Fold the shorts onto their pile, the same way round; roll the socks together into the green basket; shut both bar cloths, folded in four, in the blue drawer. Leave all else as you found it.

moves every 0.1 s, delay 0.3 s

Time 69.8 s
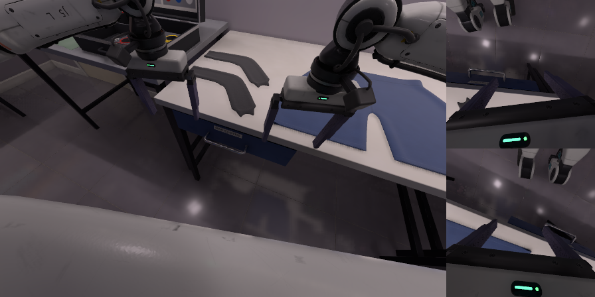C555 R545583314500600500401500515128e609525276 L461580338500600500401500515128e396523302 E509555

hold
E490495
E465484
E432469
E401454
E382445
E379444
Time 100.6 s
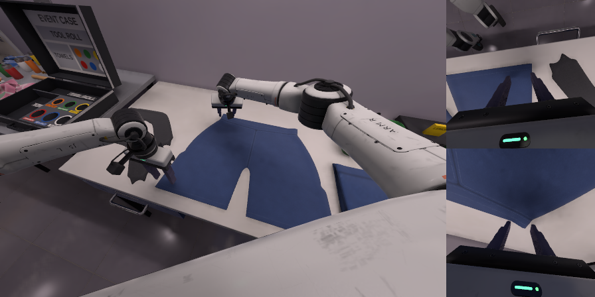C552 R504627406501586550400500503055e553550319 L446627313500600500404500529055e389545267 E485552

hold
hold
hold
hold
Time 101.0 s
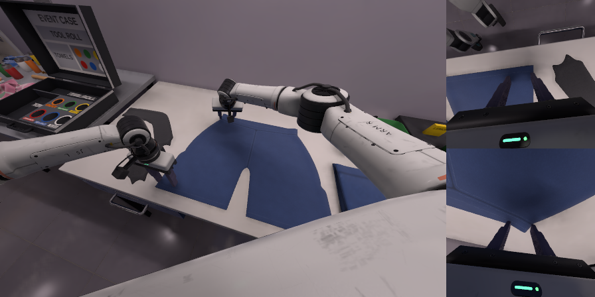C552 R504629406501586551400499503055e552551319 L446631313500600500404500529055e389546267 E485552

L500501500
L500502500
L500503500
L500503500
L500502500
L500502500
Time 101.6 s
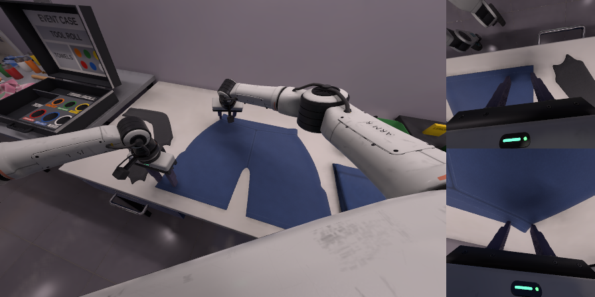C552 R504629406501586551400499503055e552551319 L446632313500600500404500529055e389547267 E485552

L500502500
L500503500
L500503500
L500502500
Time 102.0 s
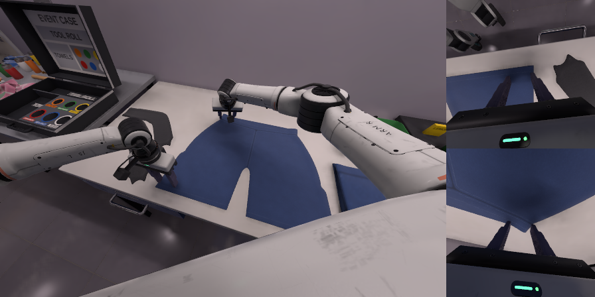C552 R504629406501586551400499503055e552551319 L446633313500600500404500529055e389547267 E485552

L500502500
L500502500
L500502500
L500503500
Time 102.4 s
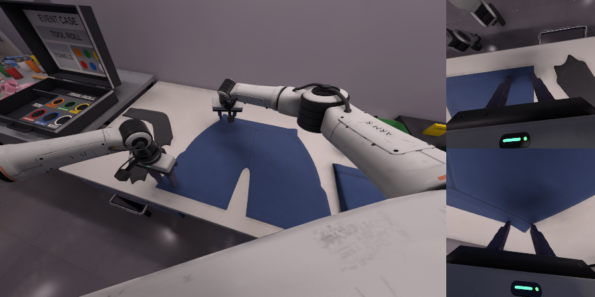C552 R504629406501586551400499503055e552551319 L446634313500600500404500529055e389548267 E485552

L500504500
L500500500
hold
hold
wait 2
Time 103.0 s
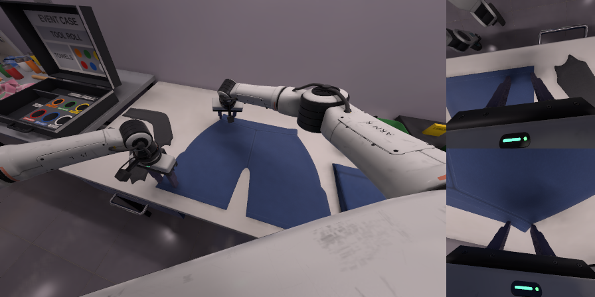C552 R504629406501586551400499503055e552551319 L446634313500600500404500529055e389548267 E485552

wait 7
L500501500
L500502500
L500503500
hold
hold
hold
hold
L500503500500499500490
L502503499500499500490
L504502499500500501490
L504503498
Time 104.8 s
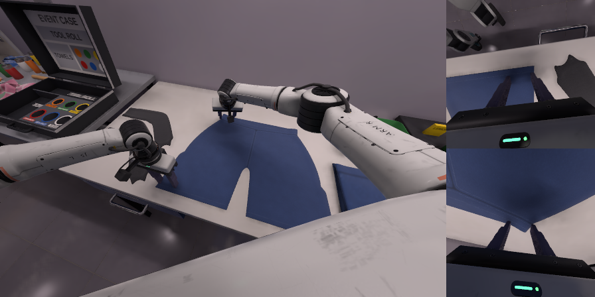C552 R504629406501586551400499503055e552551319 L446634313500600500404500529055e389548267 E485552

L503503498500500500490
hold
hold
hold
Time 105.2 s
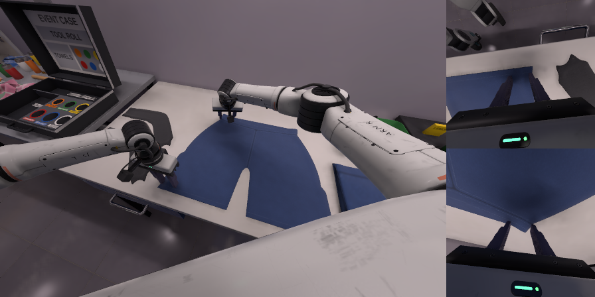C552 R504629406501586551400499503055e552551319 L447634313500600500404500528045e390548267 E485552

hold
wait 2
L501503499500500500490
L502503499500500500490
L503503498500500501497
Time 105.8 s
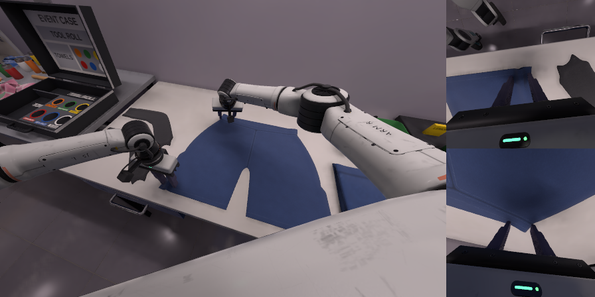C552 R504629406501586551400499503055e552551319 L447634313500600500404500528039e390548267 E485552

L504503498
L504503498
hold
hold
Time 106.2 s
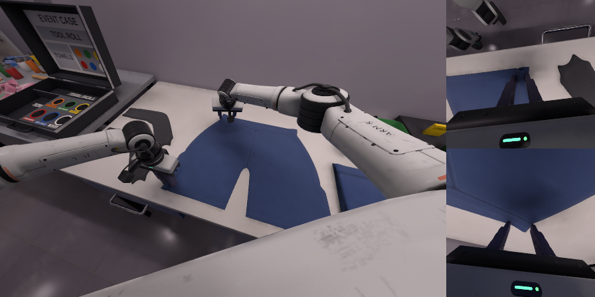C552 R504629406501586551400499503055e552551319 L448634313500600501404500528026e391548268 E485552

L501503499499500500487
L502503498
L502503498
L503504498
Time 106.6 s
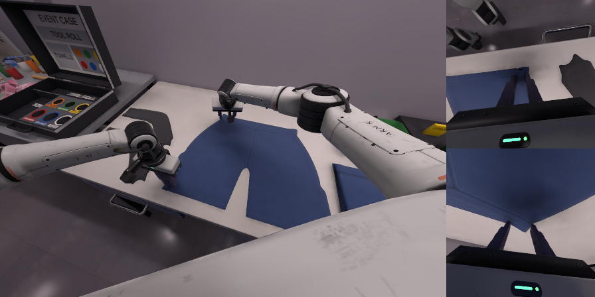C552 R504629406501586551400499503055e552551319 L449634312500600501404499528026e391548268 E485552

L504504498
hold
L502503498
hold
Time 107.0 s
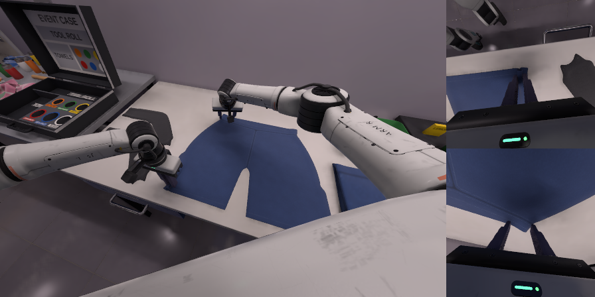C552 R504629406501586551400499503055e553551319 L450634312500600500404500528014e391548269 E485552

hold
L501504499500501500493
L502504498500501500493
L503503498499500500493
L503504498
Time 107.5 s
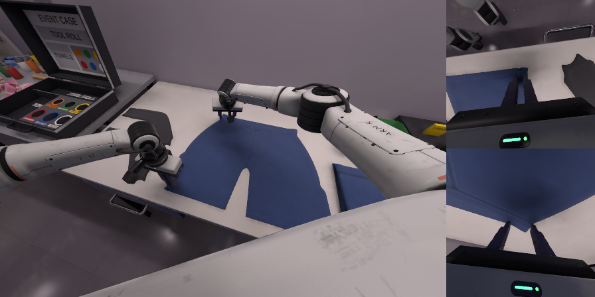C552 R504629406501586551400499503055e552551319 L450634312500600500404499528014e392548269 E485552

L502504498500500500494
L502503498500500500495
L501503499499500500495
L500504499499500500495
